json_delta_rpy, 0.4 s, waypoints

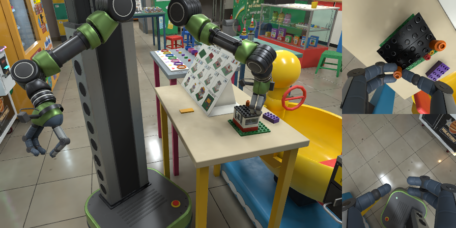R 188 -382 120, 25 -34 -91, -86 -51 -4, 30, tips 0 -24 130, 12 23 131, -12 23 131. L 431 327 80, 2 -6 -100, -26 96 -6, 6, tips 0 12 129, 12 -12 130, -12 -11 129. Base. Camera 861 -494 542, -67 58 -46, 67 74 -3

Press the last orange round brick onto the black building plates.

{"right": {"position": {"x": 0.8, "y": 0.6, "z": 0.2}, "grip": 0.24, "thumb": {"thumb_x": 0.0, "thumb_y": -0.1, "thumb_z": -0.1}, "index": {"index_x": 0.0, "index_y": 0.1, "index_z": -0.1}, "middle": {"middle_x": 0.0, "middle_y": 0.4, "middle_z": 0.3}}, "left": {"position": {"x": 1.0, "y": -0.1, "z": 13.7}, "rotation": {"roll": 0.9, "pitch": 0.4, "yaw": 0.1}, "grip": 0.10, "thumb": {"thumb_x": 0.0, "thumb_y": 2.7, "thumb_z": 0.0}, "index": {"index_x": 0.0, "index_y": -3.2, "index_z": 0.2}, "middle": {"middle_x": 0.0, "middle_y": -3.2, "middle_z": 0.3}}}
